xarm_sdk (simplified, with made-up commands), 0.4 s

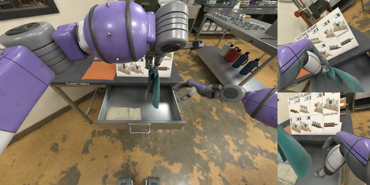R 488 -220 927, 0 71 -71, 100 0 0, 70, tips 15 4 125, 21 89 126, 4 89 125, -13 90 121. L 509 -69 1088, 14 1 -99, -99 -10 -14, 0, tips 15 -36 125, 22 -49 125, 3 -47 126, -12 -47 122. Base. Head 0 50. Camera 155 0 1332, 64 0 -77, 0 -100 0
right.set_servo_cartesian([488.2, -219.8, 927.4, 180.0, -45.0, 89.8])
right.set_gripper_position(619)
right.move_thumb(14.9, 4.2, 124.7)
right.move_index(21.5, 89.0, 125.9)
right.move_middle(4.2, 89.2, 125.2)
right.move_ring(-12.7, 89.8, 121.2)
left.set_servo_cartesian([509.5, -68.7, 1087.8, -172.2, -0.2, -84.1])
left.set_gripper_position(0)
left.move_thumb(14.7, -35.7, 125.1)
left.move_index(21.8, -48.9, 125.2)
left.move_middle(3.4, -47.4, 126.3)
left.move_ring(-12.4, -47.1, 121.8)
base.move(0.0, 0.0, 0.0)
head.move(-0.1, 49.9)

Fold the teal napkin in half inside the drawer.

right.set_servo_cartesian([488.1, -219.9, 927.1, 180.0, -45.0, 89.8])
right.move_thumb(14.9, 4.3, 124.7)
right.move_index(21.5, 89.2, 125.9)
right.move_middle(4.2, 89.4, 125.2)
left.set_servo_cartesian([512.2, -59.4, 1088.0, -172.1, -0.3, -73.1])
left.move_thumb(15.7, -49.8, 120.6)
left.move_index(20.5, -41.2, 122.3)
left.move_middle(4.1, -43.0, 124.1)
left.move_ring(-12.4, -47.8, 121.8)
